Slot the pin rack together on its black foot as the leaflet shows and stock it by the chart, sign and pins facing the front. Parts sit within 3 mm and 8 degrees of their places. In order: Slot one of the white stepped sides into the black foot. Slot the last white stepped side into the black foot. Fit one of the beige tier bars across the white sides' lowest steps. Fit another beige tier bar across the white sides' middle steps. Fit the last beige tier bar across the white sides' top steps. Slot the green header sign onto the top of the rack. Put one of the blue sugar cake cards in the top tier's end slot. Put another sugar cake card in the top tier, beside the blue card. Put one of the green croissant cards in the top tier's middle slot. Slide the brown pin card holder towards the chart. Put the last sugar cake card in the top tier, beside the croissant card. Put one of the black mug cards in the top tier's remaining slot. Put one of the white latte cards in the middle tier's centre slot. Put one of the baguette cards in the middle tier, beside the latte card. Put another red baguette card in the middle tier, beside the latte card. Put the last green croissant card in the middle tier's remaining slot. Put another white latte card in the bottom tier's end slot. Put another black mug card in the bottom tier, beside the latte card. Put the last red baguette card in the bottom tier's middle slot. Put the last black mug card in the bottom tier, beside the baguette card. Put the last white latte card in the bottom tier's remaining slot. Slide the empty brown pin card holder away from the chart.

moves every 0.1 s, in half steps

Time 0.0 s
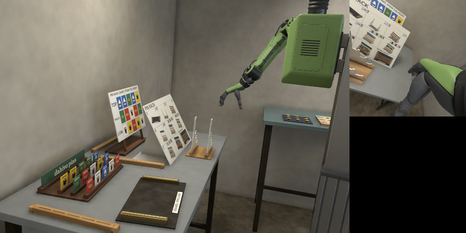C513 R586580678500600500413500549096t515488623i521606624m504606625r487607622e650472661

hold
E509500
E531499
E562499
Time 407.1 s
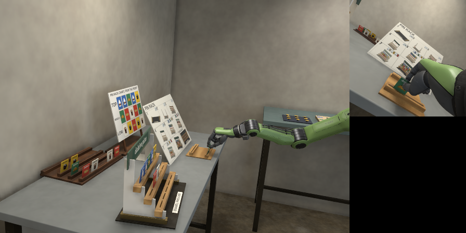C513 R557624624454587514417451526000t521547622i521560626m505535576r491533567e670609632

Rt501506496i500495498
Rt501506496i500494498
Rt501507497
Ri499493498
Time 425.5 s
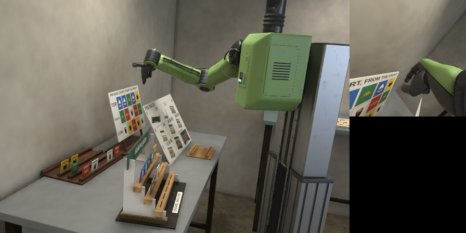C513 R462550652494590544479456587000t520541624i521567625m505535576r491533567e541541622

B500500564
R499500496 B500500569
B500500573
B500500577
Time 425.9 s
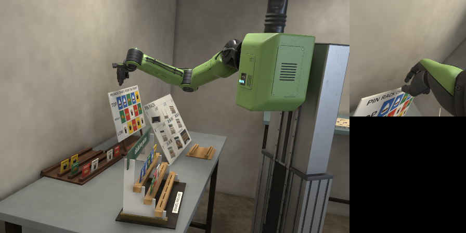C513 R436550622485590542462456581000t520541624i521567625m505535576r491533567e518541609

B500500580
R499498498 B500500581
B500500581
B500500580
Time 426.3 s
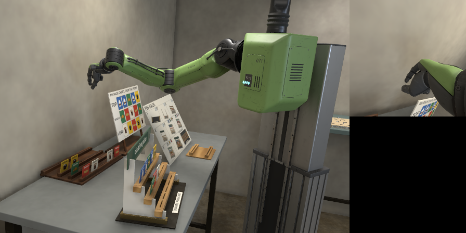C513 R413550581475590537443456569000t520541624i521567625m505535576r491533567e496541589

B500500578
B500500574
B500500569
R500500500 B500500564
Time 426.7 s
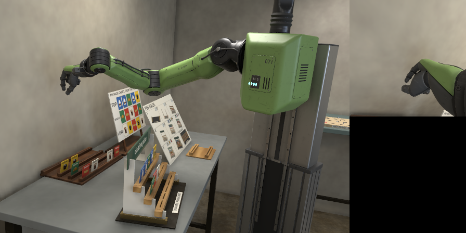C513 R401550539468590530429456555000t520541624i521567625m505535576r491533567e481541565

B500500558
B500500551
B500500542
B500500533
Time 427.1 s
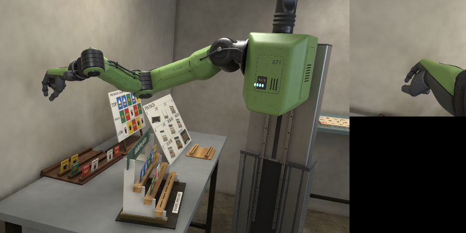C513 R399550509463590525421456543000t520541624i521567625m505535576r491533567e473541547

R500500502 B500500524
B500500515
R500500502
hold
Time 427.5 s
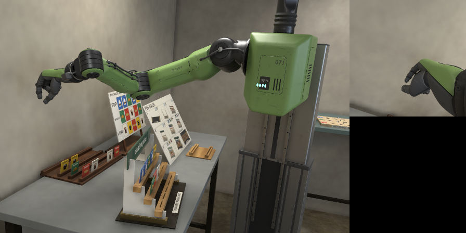C513 R399550499462589523419456539000t520541624i521567625m505535576r491533567e472541542

hold
hold
hold
R502504500
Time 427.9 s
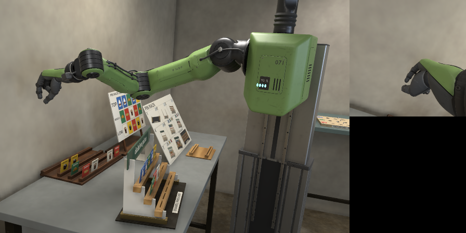C513 R399550500462589523419456539000t520541624i521567625m505535576r491533567e472541542

R506524511504502503500
R510548524506502503500
R516568533508502503500
R521580538507502505500
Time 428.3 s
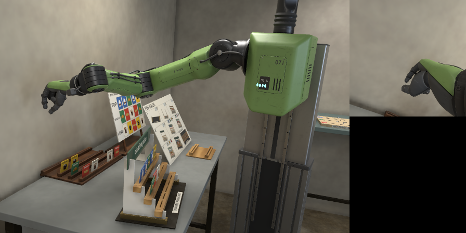C513 R402562506460587528421452538000t520541624i521567625m505535576r491533567e474541548

R523584541505500505500
R523584541504498503500
R525584541502494500500
R527584541500492500500
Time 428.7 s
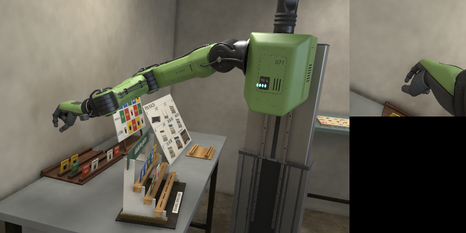C513 R407580515457585529421449534000t520541624i521567625m505535576r491533567e478537558

R529582542496492497500
R531582540495492495500
R531582540493492493500
R533580543492490490500
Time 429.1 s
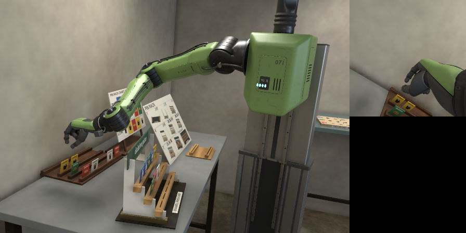C513 R414598525458588522418453531000t520541624i521567625m505535576r491533567e480532565

R535580543488490488500
R537576543486492485500
R533566541486494485500
R529552532490496486500
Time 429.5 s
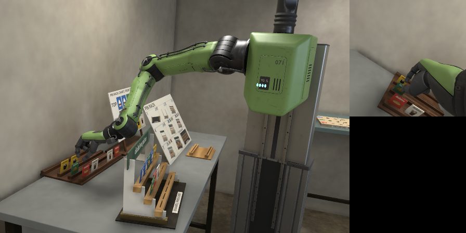C513 R421613533466593511412464530000t520541624i521567625m505535576r491533567e481526569

R517530517496498491500
R507512505
hold
hold
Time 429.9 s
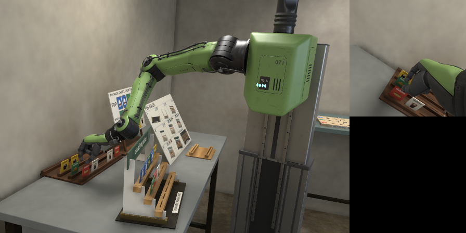C513 R423616535468594510411467530000t520541624i521567625m505535576r491533567e482526570

R504506499498502498500
R506512499499502496500
R507514497
R507512497501500496500
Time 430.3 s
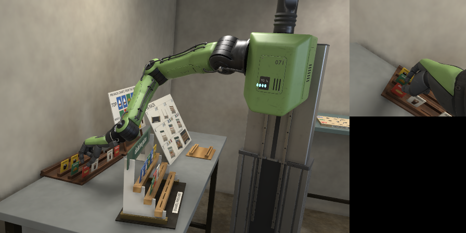C513 R424618534471595510410469531000t520541624i521567625m505535576r491533567e484530571

R505512497501500496500
R500514498499502496500
R493516503
R487514504
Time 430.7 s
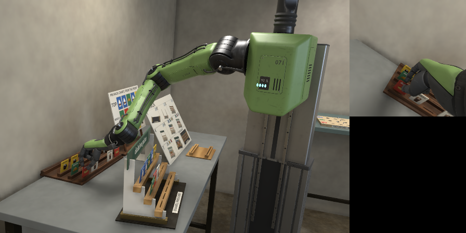C513 R423622534473596510410472532000t520541624i521567625m505535576r491533567e487535572

R491510503500500498500
hold
hold
hold
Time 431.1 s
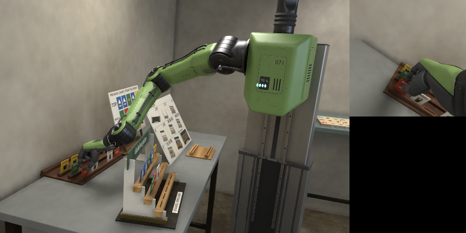C513 R423623535474596510409472532000t520541624i521567625m505535576r491533567e488537572

hold
hold
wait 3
Rt501508497i500492500
hold
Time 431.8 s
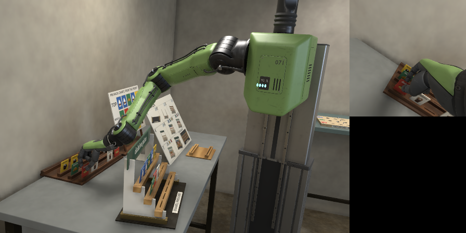C513 R423623535474596510409472532000t520542624i521565626m505535576r491533567e488537572

hold
hold
Rt500504498i500496499
Rt500506497i501495499
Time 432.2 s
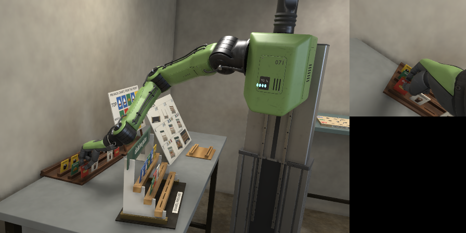C513 R423623535474596510409472532000t521547622i521561626m505535576r491533567e488537572

Rt500507496i501494499
Rt500507496i500494498
Rt500507496i499493497
Ri498492497
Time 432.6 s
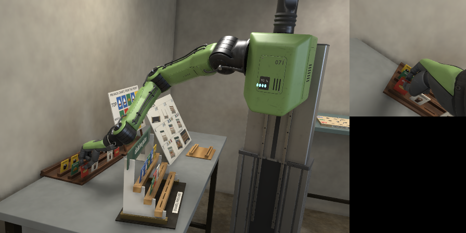C513 R423623535474596510409472532000t521548620i522560625m505535576r491533567e488537572

hold
hold
R500490500500500502500
R500482500499500504500
